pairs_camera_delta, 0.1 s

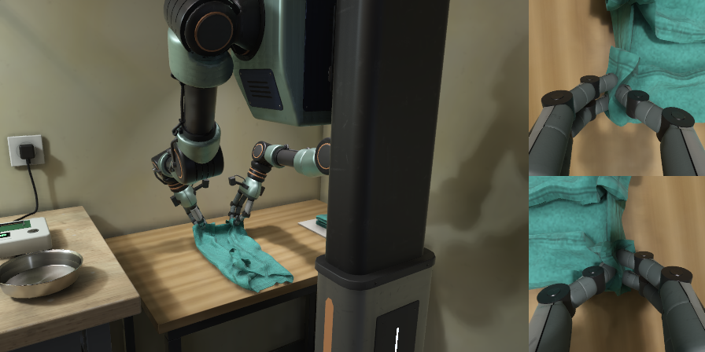R -91 142 1351, -41 90 12, -44 -31 84, 1, tips 0 -9 146, 12 7 147, -12 11 146. L -197 152 1305, 34 81 48, 44 32 -84, 0, tips 0 7 145, 12 -7 148, -12 -10 146. Base. Camera 520, 1 -97 -24

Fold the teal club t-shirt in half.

R: position x=+0 y=-11 z=-7 rotation rx=-0.6 ry=-1.2 rz=+0.6 grip=-1 thumb thumb_x=+0 thumb_y=+30 thumb_z=-19 index index_x=+0 index_y=-25 index_z=-14 middle middle_x=+0 middle_y=-22 middle_z=-10 | L: position x=+2 y=-10 z=-8 rotation rx=+0.6 ry=-0.6 rz=-1.7 thumb thumb_x=+0 thumb_y=-28 thumb_z=-18 index index_x=+0 index_y=+25 index_z=-14 middle middle_x=+0 middle_y=+21 middle_z=-11
